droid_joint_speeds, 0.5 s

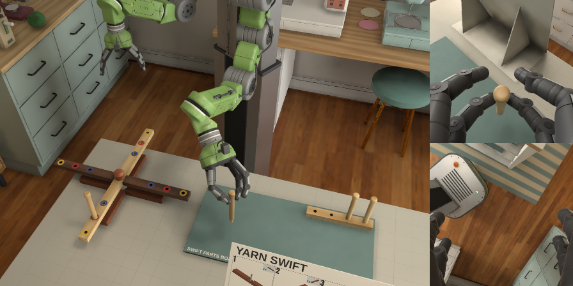R joints -2 -59 88 91 108 164 141, 336 -188 1065, 4 4 -100, 84 -54 2, 126, tips 18 -74 147, 18 74 147, -18 74 147, -18 -74 147. L joints 22 -14 46 87 110 100 -76, 462 517 1081, 21 76 -62, 96 -26 -1, 29, tips 18 22 147, 18 -22 147, -18 -13 148, -18 13 148. Torso joints 821. Base. Camera 968 1012 1991, -47 -52 -71, -74 68 -1

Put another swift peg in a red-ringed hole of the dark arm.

[0.00, 0.00, 0.00, 0.00, 0.00, 0.00, 0.00, 0.00, 0.000, 0.000, 0.000, 0.000, 0.000, 0.000, 0.000, 0.000, 0.000, 0.000, 0.000, 0.000, -0.55, -0.04, 0.06, 0.04, -0.02, 0.07, -0.05, 0.77, 0.000, 0.000, 0.000, 0.000, 0.000, 0.000, 0.000, 0.000, 0.000, 0.000, 0.000, 0.000, 0.000, 0.000, 0.000, 0.000]
